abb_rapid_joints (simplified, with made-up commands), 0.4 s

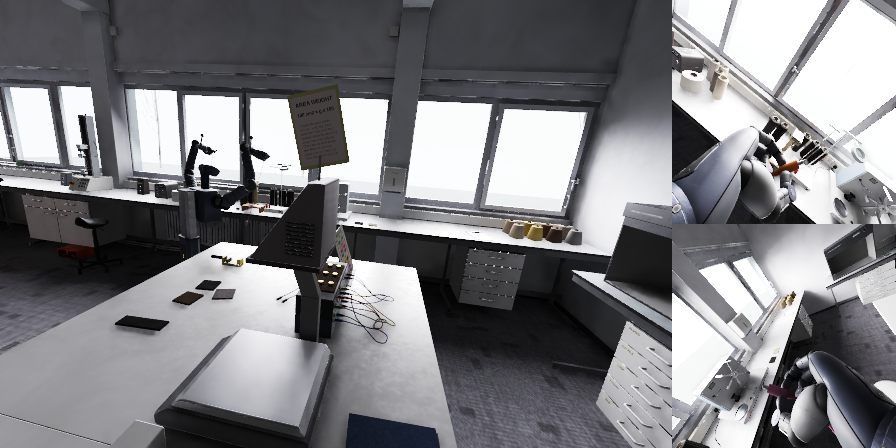R joints 159 59 -79 88 -100 107 -68, 386 -371 673, 82 43 -38, 43 -90 -10, 2, tips 18 34 106, 19 57 108, 7 44 64, -10 43 57, -22 41 52. L joints 148 57 -64 89 -107 113 -69, 388 374 672, 82 -43 -38, -42 -90 10, 2, tips 19 -34 106, 19 -57 108, 7 -45 63, -10 -43 56, -22 -42 51. Torso joints 720. Base. Camera -1255 -2290 761, 80 55 -25, 58 -81 7
T_ROB_R: MoveAbsJ [158.8,58.9,-78.9,88.5,-100.0,106.9,-67.7], v10, fine, tool0;
T_ROB_R: g_MoveTo 1.6;
T_ROB_R: Set_thumb [18.2,34.0,106.3];
T_ROB_R: Set_index [19.1,56.8,108.4];
T_ROB_R: Set_middle [6.5,44.4,63.7];
T_ROB_R: Set_ring [-10.0,43.2,56.7];
T_ROB_R: Set_little [-22.1,41.1,51.7];
T_ROB_L: MoveAbsJ [148.0,56.9,-63.5,88.6,-107.1,113.0,-68.7], v10, fine, tool0;
T_ROB_L: g_MoveTo 1.5;
T_ROB_L: Set_thumb [18.7,-34.3,105.9];
T_ROB_L: Set_index [18.8,-56.6,108.1];
T_ROB_L: Set_middle [6.7,-44.9,63.2];
T_ROB_L: Set_ring [-9.7,-43.2,56.2];
T_ROB_L: Set_little [-21.5,-41.7,51.3];
Set_torso [720.2];
Set_base [0.0,0.0,0.0];

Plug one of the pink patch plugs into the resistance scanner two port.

T_ROB_R: MoveAbsJ [158.8,59.1,-78.9,88.5,-100.0,106.9,-67.9], v300, fine, tool0;
T_ROB_R: g_MoveTo 0.0;
T_ROB_R: Set_thumb [18.6,38.4,104.7];
T_ROB_R: Set_index [19.2,52.5,105.5];
T_ROB_R: Set_middle [6.5,44.4,63.8];
T_ROB_R: Set_ring [-10.3,42.9,56.0];
T_ROB_R: Set_little [-21.8,41.0,51.9];
T_ROB_L: MoveAbsJ [148.0,56.7,-63.5,88.7,-107.1,113.1,-68.5], v600, fine, tool0;
T_ROB_L: g_MoveTo 0.2;
T_ROB_L: Set_thumb [19.3,-38.9,103.7];
T_ROB_L: Set_index [19.4,-51.4,105.3];
T_ROB_L: Set_middle [6.7,-44.9,63.3];
T_ROB_L: Set_ring [-9.8,-43.3,56.0];
T_ROB_L: Set_little [-21.2,-41.7,51.5];
Set_base [124.5,-10.9,-10.4];
